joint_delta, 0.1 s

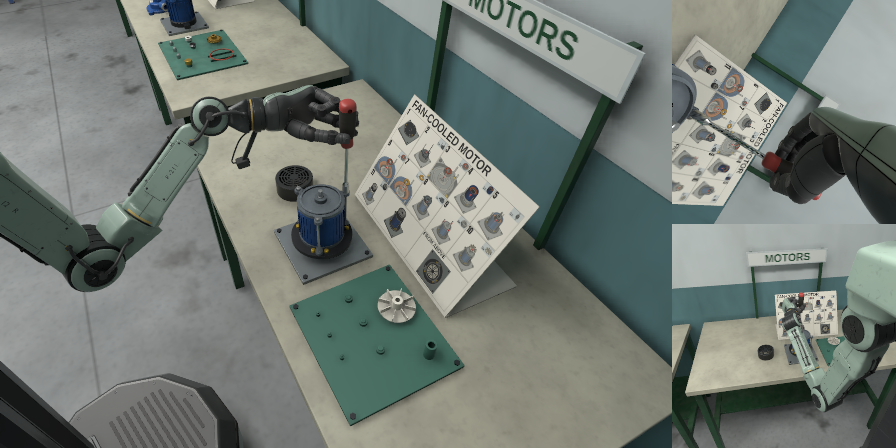R joints -1 8 117 -42 -50 -53, 677 -150 299, 39 -91 -12, 92 39 0, 20, tips 19 34 149, 29 72 149, 7 75 149, -13 52 68. Torso joints 690. Base. Camera 149 -704 835, 46 51 -72, 74 -67 0

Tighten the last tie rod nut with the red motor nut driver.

R466529459388440585485t506539485i498483494m500483493r500500500 B500500500
